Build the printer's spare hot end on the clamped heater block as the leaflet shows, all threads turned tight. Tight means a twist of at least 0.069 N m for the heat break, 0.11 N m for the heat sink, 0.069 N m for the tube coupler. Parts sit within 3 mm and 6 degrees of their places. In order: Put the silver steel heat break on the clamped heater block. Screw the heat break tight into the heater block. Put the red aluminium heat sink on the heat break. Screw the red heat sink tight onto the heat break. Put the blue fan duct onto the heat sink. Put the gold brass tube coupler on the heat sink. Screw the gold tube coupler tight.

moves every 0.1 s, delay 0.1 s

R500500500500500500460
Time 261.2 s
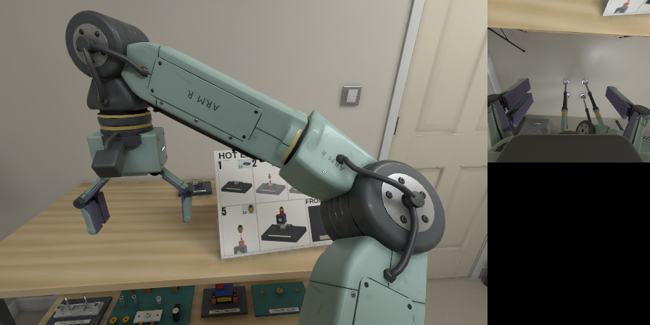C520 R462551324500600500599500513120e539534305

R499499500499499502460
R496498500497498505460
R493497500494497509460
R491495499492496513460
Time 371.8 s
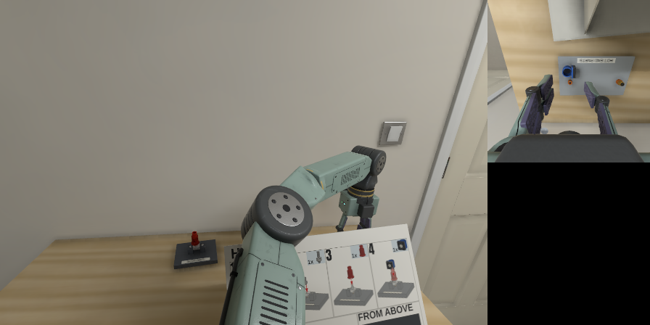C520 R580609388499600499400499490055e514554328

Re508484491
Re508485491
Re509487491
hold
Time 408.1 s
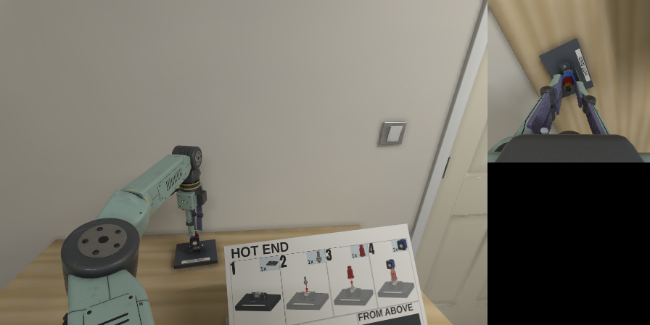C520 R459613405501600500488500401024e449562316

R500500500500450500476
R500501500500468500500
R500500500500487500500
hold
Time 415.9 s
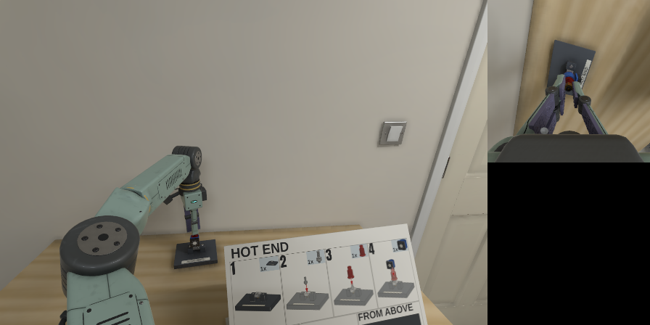C520 R459613405500600500534500406012e449560315

R500500500499551500500
R500500500500552500500
R500500499500551500500
R500500500500551500500
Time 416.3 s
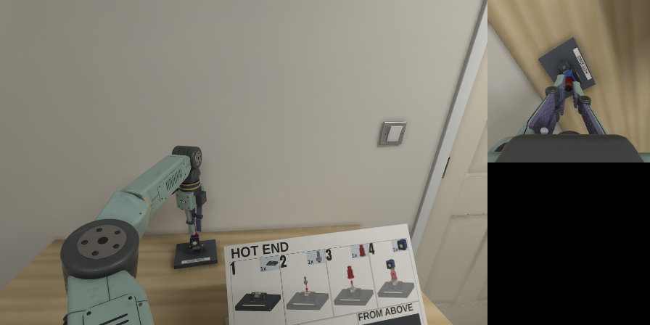C520 R459613405500600500460500408012e449562316

R500500500500552500500
R500500500500551500500
R500500500500551500500
R500500500500552500500
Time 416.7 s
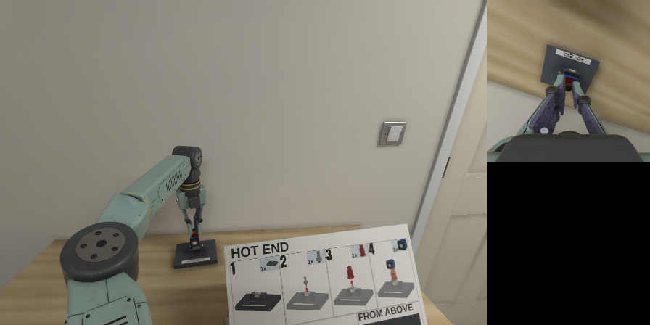C520 R459613405500600500407500462012e449564316

R500500500500551500500
R500500500500551500500
R500500500500552500500
R500500500500552500500
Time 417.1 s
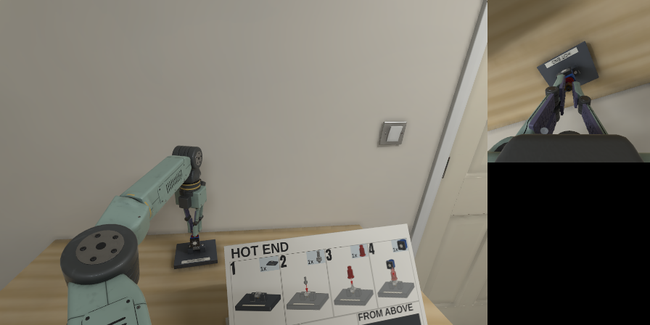C520 R459613405500600500407500537012e448565316

R500500500500551500500
R500500500500552500500
R500500500500551500500
R500500500500550500500
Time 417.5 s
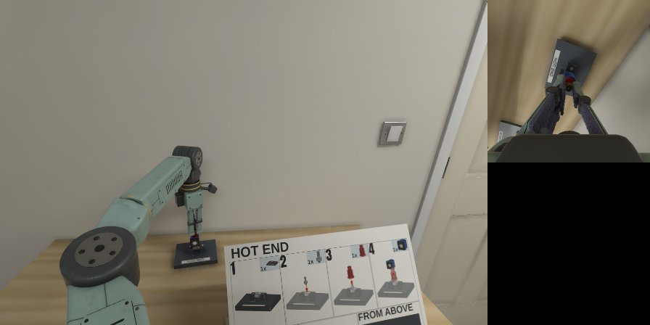C520 R459613405500600500459500591012e448566316

R500500500500548500500
R500500500500545500500
R500500500500543500500
R500500499500540500500
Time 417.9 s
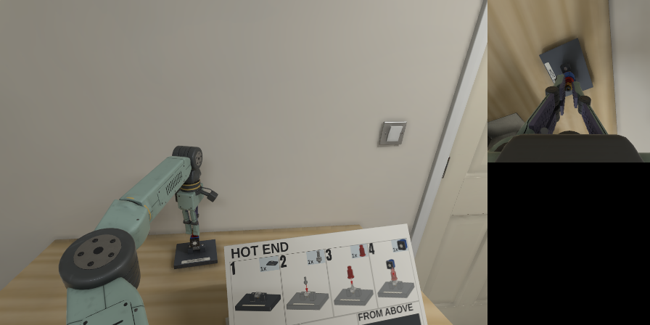C520 R459613405500600500527500596012e448567316

R500500499500538500500
R500500499500538500500
R500500499500538501500
R500500499500536501500
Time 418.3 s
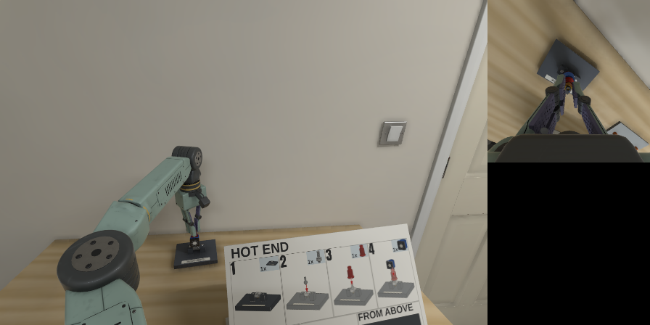C520 R459613405500600501574499567012e447568316

R500500499500534500500
R500500500499529500500
R500500500499525500500
R500500500500515500500
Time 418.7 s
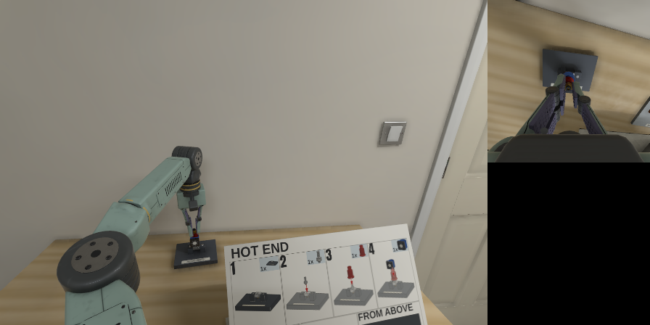C520 R459614405500600500596500527011e447568316

R500500500501506500500
hold
hold
R500500500500501500512
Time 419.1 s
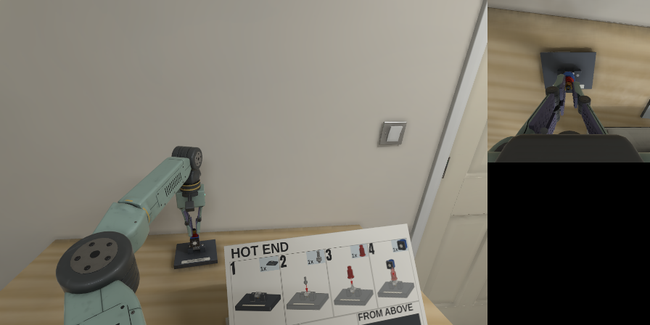C520 R459614405500600501598500518011e447569316

hold
hold
R500500500500500500500
R500499500500500500521
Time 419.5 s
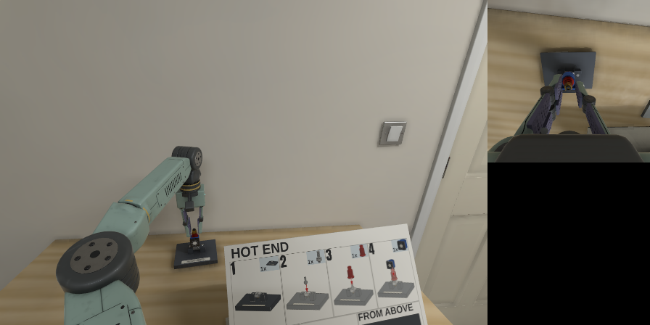C520 R459614405500600501598500518024e447569316

R500495500
R500490500
R500480500
R500472500
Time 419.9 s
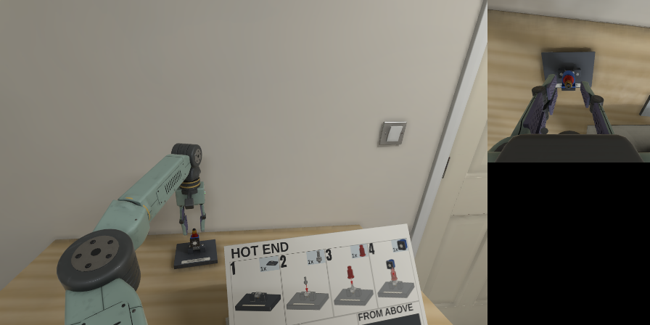C520 R459610405500600501598500517045e447567316

R500469500
R501470500
R500478500
R500486500
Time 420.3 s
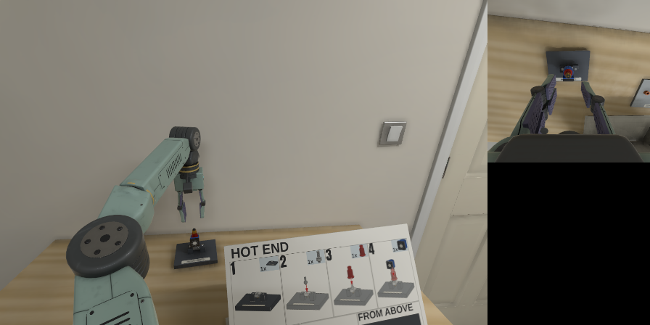C520 R459598405500600501598499518045e452561317

R500494500
hold
hold
hold
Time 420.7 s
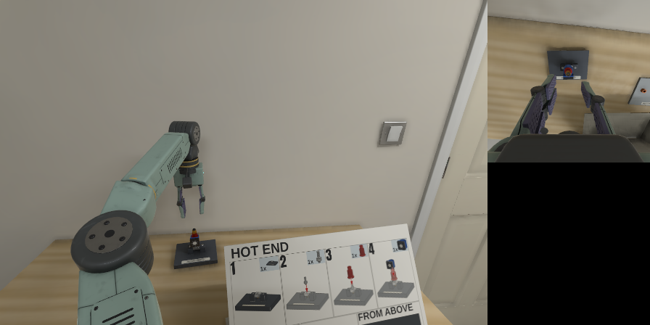C520 R459595405500600501598500517045e453560318

hold
hold
hold
hold
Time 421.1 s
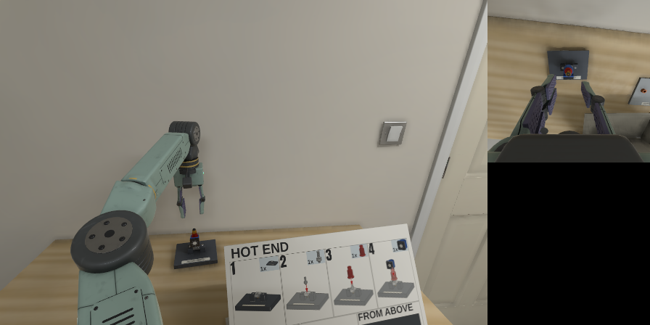C520 R459595405500600501598500518045e453560318

hold
hold
hold
hold
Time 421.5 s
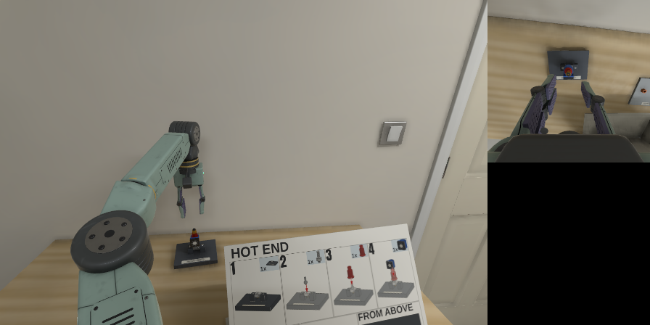C520 R459595405500600501598500518045e453560318

done
